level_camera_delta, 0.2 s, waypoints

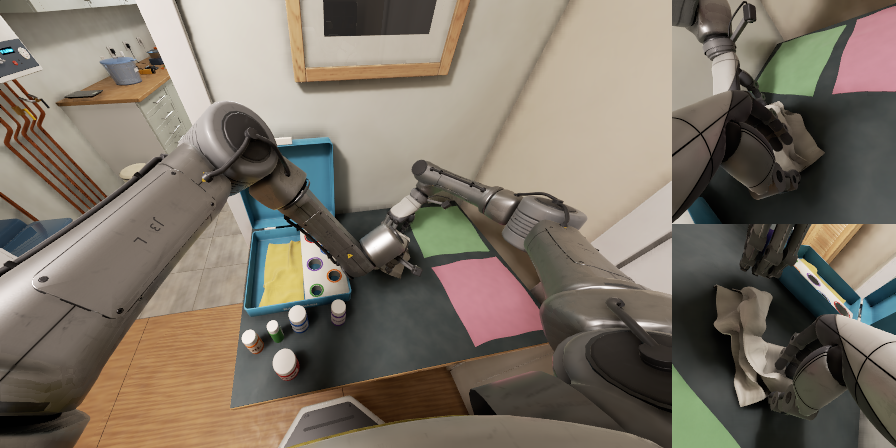R 231 638 567, -2 100 0, -91 -2 -41, 29, tips 15 28 134, 24 73 135, 7 73 135, -11 74 131. L 176 588 394, 1 100 1, -54 1 -84, 34, tips 14 -25 134, 25 -76 135, 7 -76 135, -11 -76 131. Base. Head -12 46. Camera 662, 0 72 69, 100 0 0

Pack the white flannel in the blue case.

R500500500500500500499t500500499i500501501m500500500r500501500 L500500500500500500501t499500500i500500500m500500500r500500500 B500500500
